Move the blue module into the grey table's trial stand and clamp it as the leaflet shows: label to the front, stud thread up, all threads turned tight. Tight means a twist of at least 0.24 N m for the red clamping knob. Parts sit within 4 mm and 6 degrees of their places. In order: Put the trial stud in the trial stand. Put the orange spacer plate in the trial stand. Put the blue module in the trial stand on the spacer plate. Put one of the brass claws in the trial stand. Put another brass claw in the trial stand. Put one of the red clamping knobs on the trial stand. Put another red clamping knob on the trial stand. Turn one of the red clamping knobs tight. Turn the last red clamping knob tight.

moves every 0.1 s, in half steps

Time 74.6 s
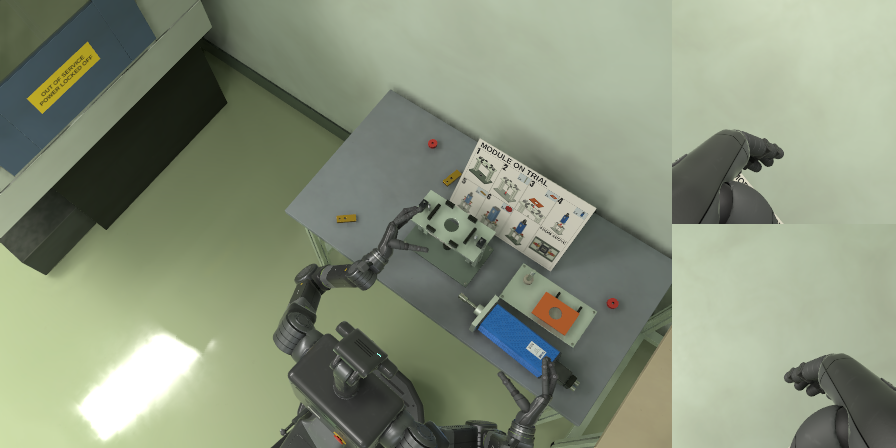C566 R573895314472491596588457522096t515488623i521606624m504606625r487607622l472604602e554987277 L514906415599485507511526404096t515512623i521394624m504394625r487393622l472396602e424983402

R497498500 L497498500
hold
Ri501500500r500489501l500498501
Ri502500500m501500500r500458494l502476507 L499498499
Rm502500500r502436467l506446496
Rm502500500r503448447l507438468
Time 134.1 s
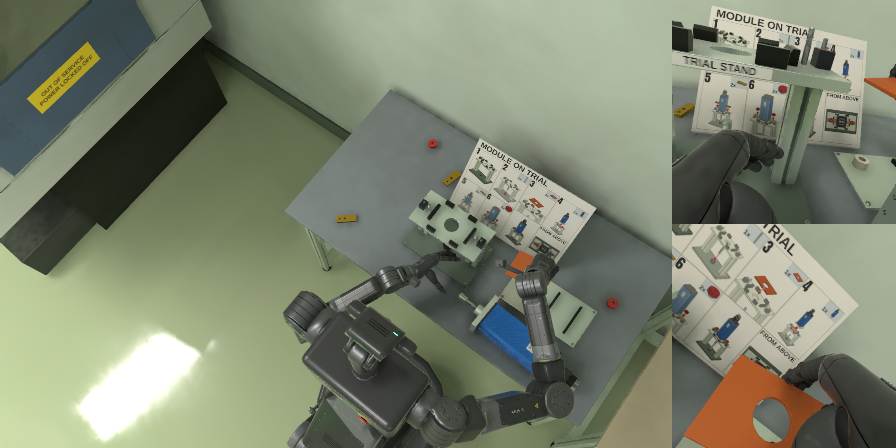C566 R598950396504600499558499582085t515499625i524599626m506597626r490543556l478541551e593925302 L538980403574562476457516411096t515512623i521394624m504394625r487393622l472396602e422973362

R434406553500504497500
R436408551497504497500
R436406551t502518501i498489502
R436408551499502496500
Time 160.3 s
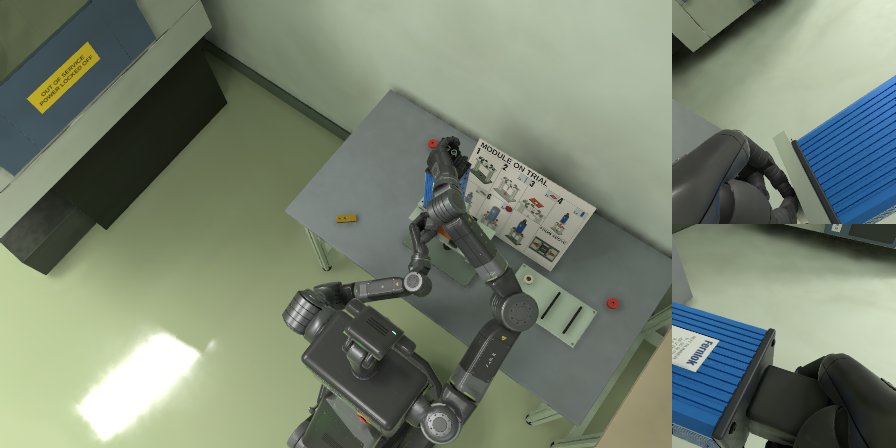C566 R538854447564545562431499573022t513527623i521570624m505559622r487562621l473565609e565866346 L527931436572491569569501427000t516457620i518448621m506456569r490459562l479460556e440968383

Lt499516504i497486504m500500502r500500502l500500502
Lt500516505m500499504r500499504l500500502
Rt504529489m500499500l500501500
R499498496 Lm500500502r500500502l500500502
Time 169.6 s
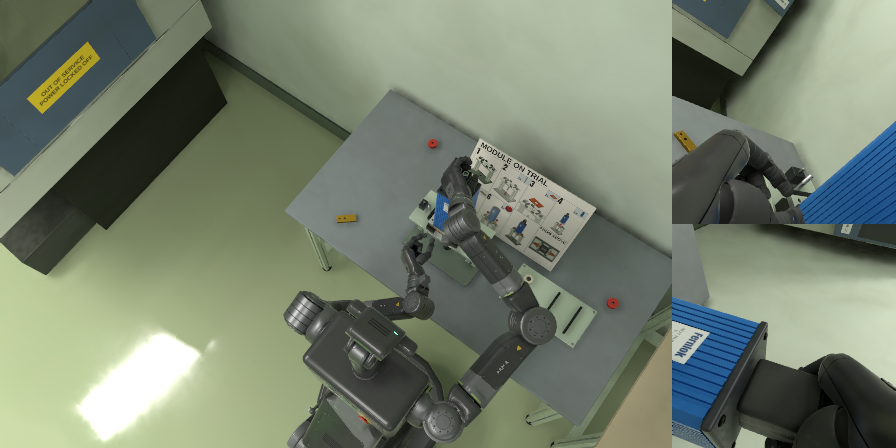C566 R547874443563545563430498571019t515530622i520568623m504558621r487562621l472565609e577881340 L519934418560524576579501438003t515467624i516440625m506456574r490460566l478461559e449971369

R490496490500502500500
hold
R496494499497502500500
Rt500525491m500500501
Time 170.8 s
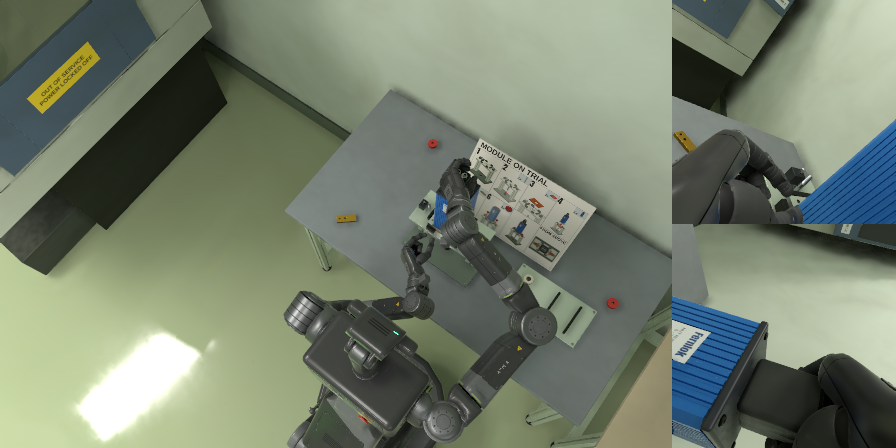C566 R546874442564544563430498572019t515530622i520568624m504558622r487562621l472565609e578881340 L519934419560524576579501438003t515467624i516440625m506456574r490460566l478461559e449971370

L497498497
hold
R497502500t499513496i500490498
Rt501500500i500499500
Rt500499500i500501500m500501500r500501500l500501500
R497500500t500499500i500501500m500502500r500502500l500502500
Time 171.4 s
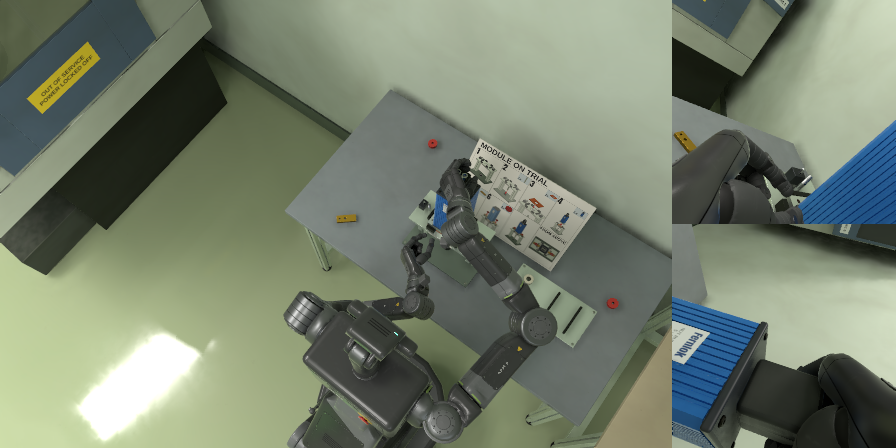C566 R546874442564543564430497572022t515527623i521570624m504558622r487562621l472566609e578881340 L519934418560524576579501438003t515467624i516440625m506456574r490460566l478461559e449971369

Rt500499500i500501500m500503501r500503500l500503500
Rt500499500i500502500m500504501r500504500l500504500
Rt500491501i500510501m500514502r500512501l500512500
Rt500483501i500517501m500520503r500513501l500514501
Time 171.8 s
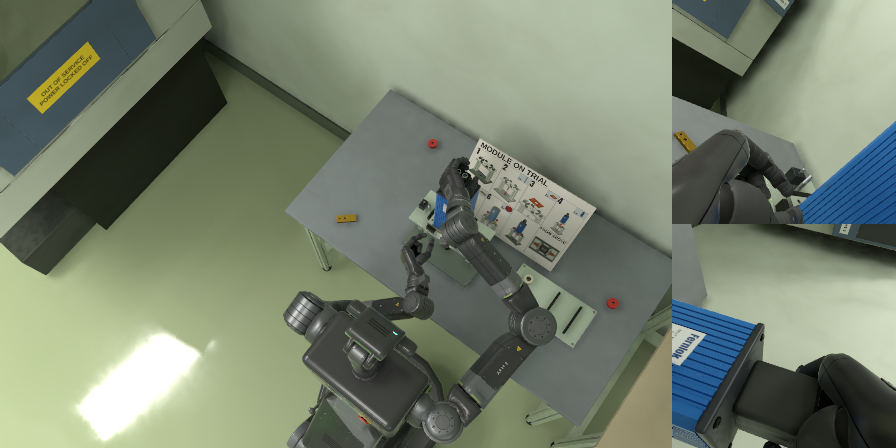C566 R546874442564544564430497572031t515523623i521574624m504564623r487568621l472571609e578881340 L519934419560524576579501438003t515467624i516440625m506456574r490460566l478461559e449971369

R500506500t500476500i500520501m500519503r500517501l500519500
Rt501472498i500519500m500522501r500517501l500516498
Rt501475497m500517500r500518500l501512497
Rt501482497i500505500l500507498
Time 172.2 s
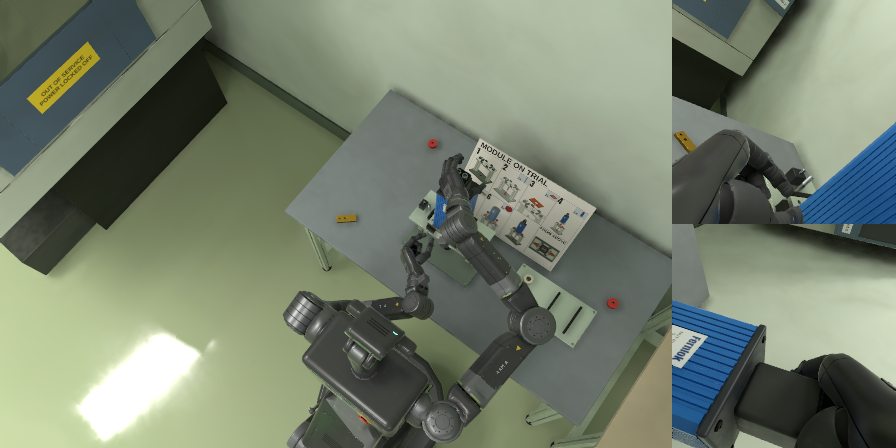C566 R546875442564545563431498572087t515492623i521598625m504591625r487590622l472592608e578881340 L519934419560524576579501438003t515467624i516440625m506456574r490460566l478461559e449971369

Rt502491498i500499500m500505500
Rt500506502i500497500l500502499
Rt499512503
Rt498512503
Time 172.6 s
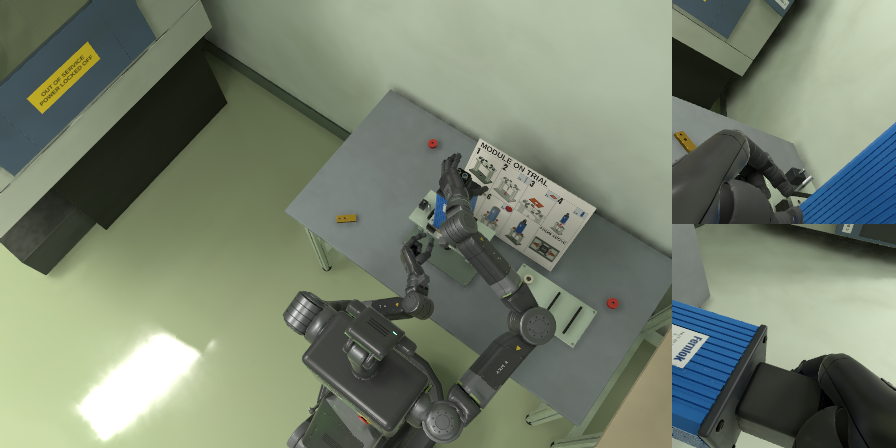C566 R546875442564545562431498572090t516490623i521596625m504595625r487596622l473595607e578881340 L519934419560524576579501438003t515467624i516440625m506456574r490460566l478461559e449971369

hold
hold
hold
Rt500501500
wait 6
R499498499
R494496494
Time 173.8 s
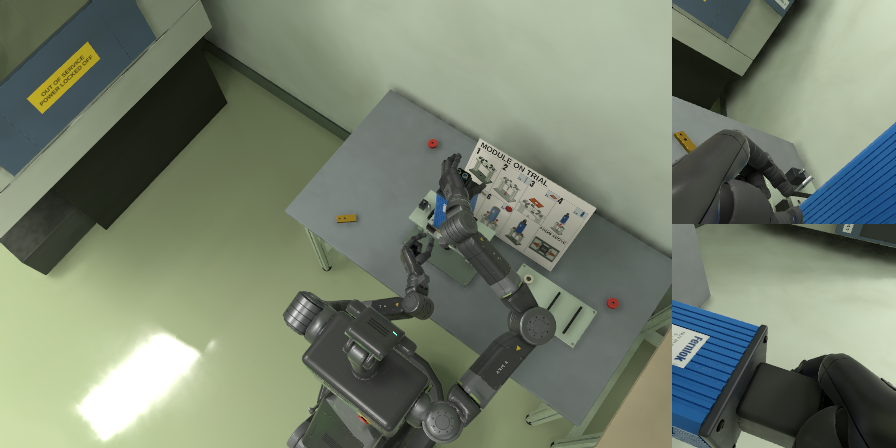C566 R546875442564545562431498572083t515498624i521596625m504595625r487596622l473595607e578881340 L519934419560524576579501438003t515467624i516440625m506456574r490460566l478461559e449971369

R489490489
R482484481
R474478473
R467476466
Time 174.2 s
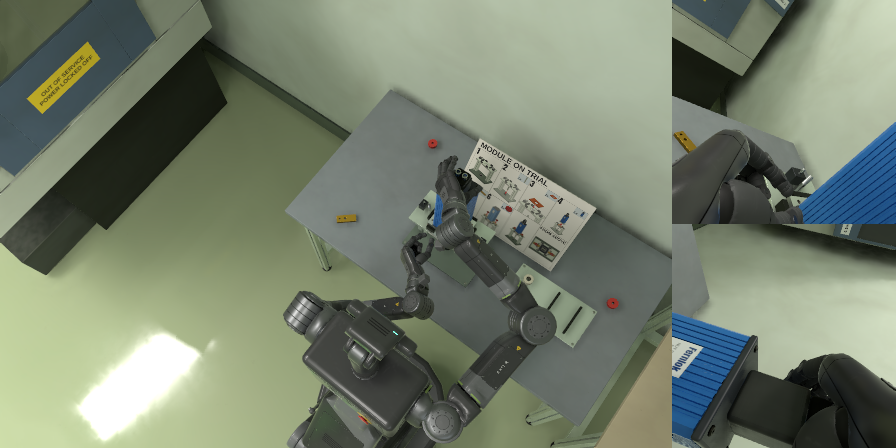C566 R542872438564545562431498572083t515498624i521596625m504595625r487596622l473595607e577879340 L519934419560524576579501438003t515467624i516440625m506456574r490460566l478461559e449971369

R460472461
R455468457 L499498499
R457464453499498501500
R463466450496494504500
